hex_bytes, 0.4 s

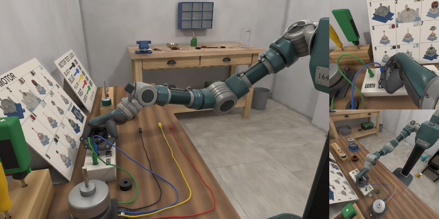R -196 349 527, -11 74 -66, -99 -6 10, 1, tips 20 36 105, 19 57 108, 6 46 63, -10 44 56, -22 42 51. Base. Camera 1222, 0 38 92, 100 1 0

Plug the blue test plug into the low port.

7ED7FF81A800800800FFF7F17F8811800800800800800800800800800800800800800800800
